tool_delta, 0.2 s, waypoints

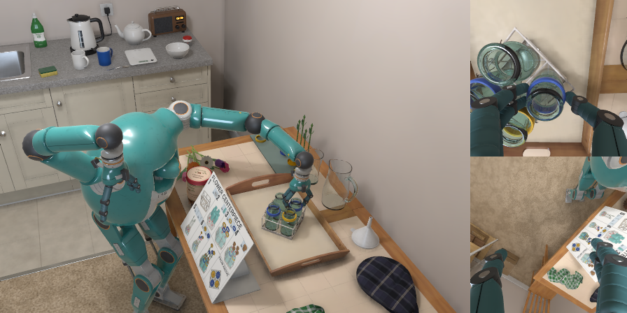R -319 949 1050, 0 100 0, 46 0 89, 126, tips 0 -75 146, 12 74 147, -12 74 147. L 295 1347 1493, -3 100 -1, 97 3 26, 54, tips 0 33 145, 12 -38 146, -12 -38 146. Base. Camera 1454, 1 59 80, 100 -2 0

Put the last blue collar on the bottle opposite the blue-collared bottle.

R500500500 L500500489500500500505t500503500i500496500m500497500
